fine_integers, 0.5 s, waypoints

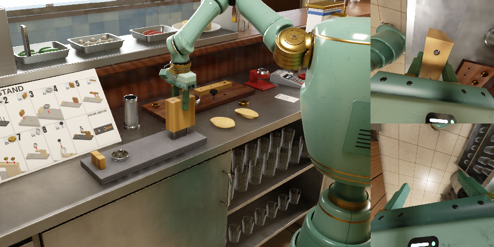R 335 -339 1183, 0 0 -100, 22 98 0, 110. L 43 590 1047, 0 -1 -100, 64 77 -1, 40. Base. Camera -1147 356 1557, 89 16 -43, 18 -98 1
33541,-33939,118308,-3400,-31225,-11,11000,4338,58954,104653,10669,29530,-119,3991,0,0,0

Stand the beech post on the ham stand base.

33530,-33958,118293,-3400,-31227,-6,11000,4333,58927,100994,10664,29525,-84,3579,11,-3,2
